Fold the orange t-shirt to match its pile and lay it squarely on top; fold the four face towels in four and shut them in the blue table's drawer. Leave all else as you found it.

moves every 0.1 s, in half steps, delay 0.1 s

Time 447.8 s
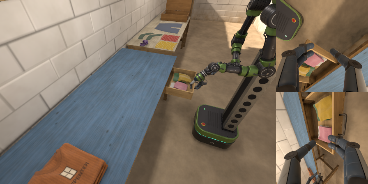C542 R680703557429564529559577475032t500475645i512524647m488524647e760646609 L627704495484598508403486478042t500530645i512471647m488471647e736645473

hold
hold
hold
R500508500e500506500 L500508500e498506500
R500520500e500518500 L500520500e498518500
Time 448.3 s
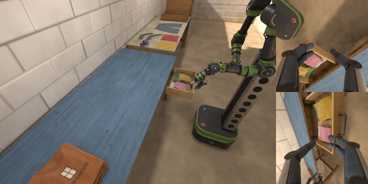C542 R680703557429564530560576475032t500475645i512524647m488524647e760646609 L627704494484598507404486477042t500530645i512471647m488471647e736646473

R500534500e500532500 L500534500e498534500
R500548500e500544500 L500548500e498546500
R500560500e498552498 L500560500e498552500
R500568500e499554496 L500568500e498554500
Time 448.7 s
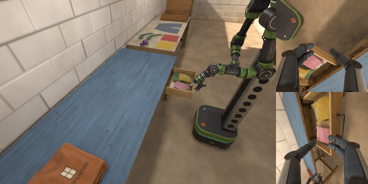C542 R680710557429564530560576475032t500475645i512524647m488524647e760653609 L627712494484598507404486477042t500530645i512471647m488471647e736652473

R500564500e498554498 L500564500e498554500
R502558500e500552500 L500556500e500552500
R502554500e500552500 L500552500e500552500
R502554500e500552500 L502554500e500552500
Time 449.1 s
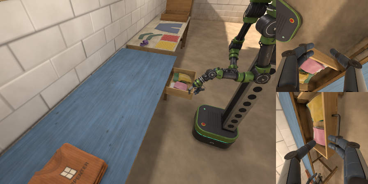C542 R680721557429564530560576475032t500475645i512524647m488524647e760662608 L627722494484598507404486477042t500530645i512471647m488471647e735661473

R500552500e500552502 L502552500e500552500
R500550500e500552502 L500552500e500552500
R500550500e500552502 L500550500e500552500
R500554500e500552500 L500554500e498552500
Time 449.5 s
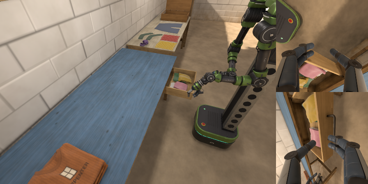C542 R680729557429564530560576475032t500475645i512524647m488524647e760671608 L627731494484598507404486477042t500530645i512471647m488471647e736670473

R500554500e500552500 L500552500e500552500
R500554500e500552500 L500554500e500552500
R500554500e500552500 L500554500e500552500
R500554500e500552500 L500554500e500552500
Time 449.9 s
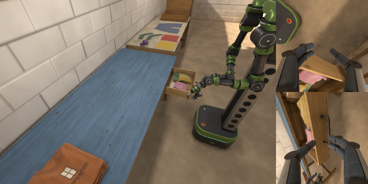C542 R680739557429564530560576475032t500475645i512524647m488524647e760680608 L627740494484598507404486477042t500530645i512471647m488471647e735680473

R500548500e500550502 L500548500e500552500
R500536498e501546506 L500536500e500548500
R502522500e501530504 L500522498e500532500
R502510500
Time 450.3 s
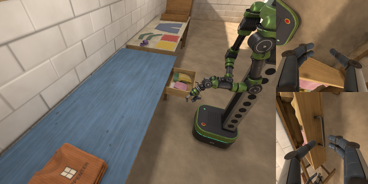C542 R680745557430564530560576475032t500475645i512524647m488524647e760688609 L626746494484598507404486478042t500530645i512471647m488471647e736688473

L502504500
hold
hold
hold
R487516506
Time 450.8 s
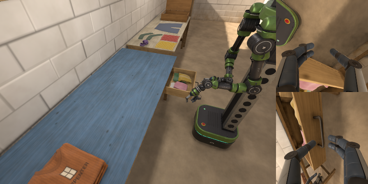C542 R680745557429564530560576475032t500475645i512524647m488524647e760688609 L627747494484598507404486477042t500530645i512471647m488471647e736688473

R474528512
R463536516
R461538516
R461538516
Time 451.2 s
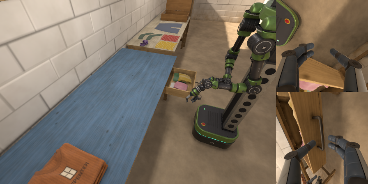C542 R676749559430564530560576475032t500475645i512524647m488524647e762689606 L627747494484598507404486477042t500530645i512471647m488471647e736688473

R463536516
R476526512
hold
hold
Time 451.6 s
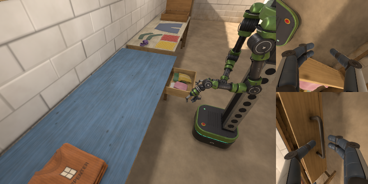C542 R670755562430565530560576475032t500475645i512524647m488524647e763690602 L627747494484598507404486477042t500530645i512471647m488471647e736688473

hold
Rt500504500i500496500m500496500
Rt500505500i500495500m500495500
Rt500505500i500495500m500495500
Rt500505500i500495500m500495500
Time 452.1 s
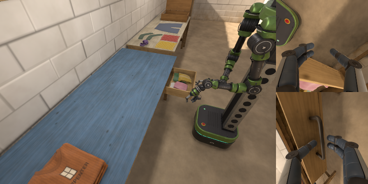C542 R670755562429564529560576475023t500480645i512520647m488520647e763690602 L627747494484598507404486477042t500530645i512471647m488471647e736688473

Rt500505500i500495500m500495500
Rt500505500i500495500m500495500
Rt500505500i500495500m500495500
Rt500505500i500495500m500495500
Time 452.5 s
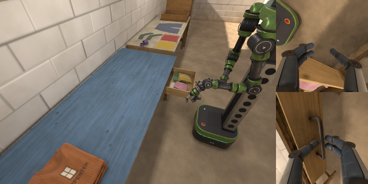C542 R670755562430564530560576475012t500485645i512514647m488514647e763690602 L627747494484598507404486477042t500530645i512471647m488471647e736688473

Rt500505500i500495500m500495500
Rt500505500i500495500m500495500
Rt500501500i500494500m500495500
Rt500504498i500496498m500496498
Rt500513493i500490495m500490495
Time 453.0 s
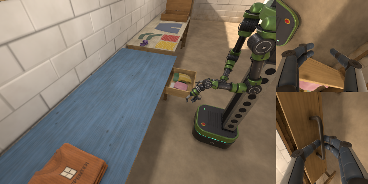C542 R670755562430565530560576475003t500489646i512509647m488509647e763690602 L627747494484598507404486477042t500530645i512471647m488471647e736688473

Rt500521488i500485492m500484492
Rt500523487i500483491m500482491
hold
Rt500514493i500485493
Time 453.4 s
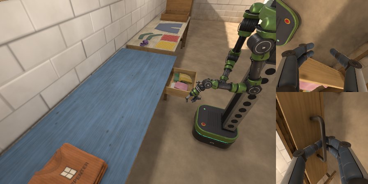C542 R670755562430565530560576475000t500499641i512505645m488505645e763690602 L627747495484598507404486477042t500530645i512471647m488471647e736688473

Ri500485493m500485493
Rt500511494m500485492
Rt500512493i500485492
Rm500485492
R500496498
R498496498
R494496499
R491496503t500514492i500486493
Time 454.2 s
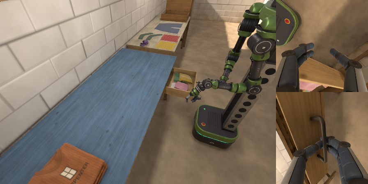C542 R670755562430564530560576475000t500500641i512505645m488504645e763690601 L627747495484598507404486477042t500530645i512471647m488471647e736688473

R485496506m500486493
R481498507
R476498510i500485493
R472498512m500485493
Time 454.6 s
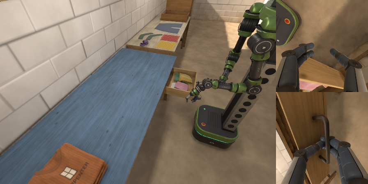C542 R667755563429564530560576475000t500502640i512505645m488505645e764690600 L627747494484598507404486477042t500530645i512471647m488471647e736688473

R466498513
R461498514
R457498518
R453496519
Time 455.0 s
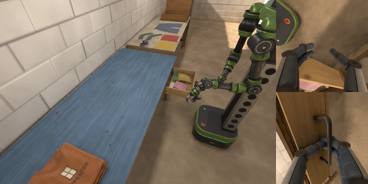C542 R662755565429564530559577476000t500502640i512505645m488505645e764691597 L627747494484598507404486477042t500530645i512471647m488471647e736688473

R450496521t500506497i500489495m500489495
R448496520t500501500i500494498m500494498
R446496520t500494503i500499500m500499500
R442496521t500492503i500501500m500501500
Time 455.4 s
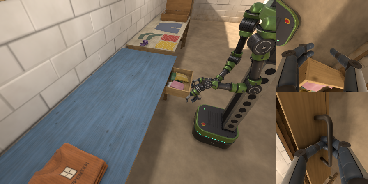C542 R653755569429564530559577476000t500501641i512506646m488506646e763691592 L627747494484598507404486477042t500530645i512471647m488471647e736688473

R440498523
R437498525t500501499i500492497m500492497
R437498525t500509494i500485493m500485493
R437498525t500513492i500482491m500482491
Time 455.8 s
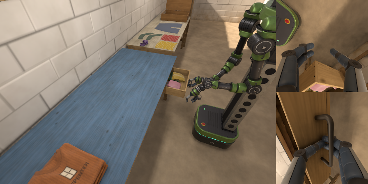C542 R644755573429564530560577476000t500500641i512507646m488507646e759692587 L627747495484598507404486477042t500530645i512471647m488471647e736688473

R437496525t500513493i500483492m500483492
R437496525
R437496525
R435496524t500510494
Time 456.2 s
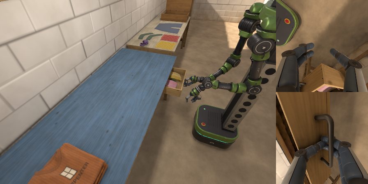C542 R633756577429564530559577476000t500503639i512506645m488506645e753693584 L627747494484598507404486477042t500530645i512471647m488471647e736688473

R437496525
R440496523
R442494523
R444494522t500504497i500489495m500489495
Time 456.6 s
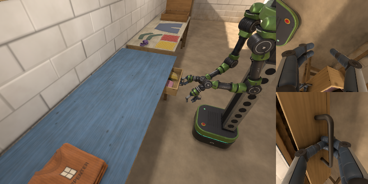C542 R623756581429564530559577476000t500503639i512505645m488505645e745693581 L627747495484598507404486477042t500530645i512471647m488471647e736688473

R446494522t500499501i500494498m500493498
R448494520t500493503i500499500m500498500
R451496519t500491504i500501501m500500501
R455496517t500496502i500497499m500497499
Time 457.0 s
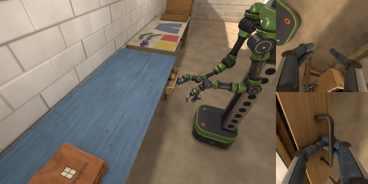C542 R615755585429564530559577476000t500501640i512507646m488507646e738692580 L627747494484598507404486477042t500530645i512471647m488471647e736688473

R457496516t500504498i500489495m500489495
R461496514t500512493i500482491m500482491
R466496513t500512493m500482491
R470494511
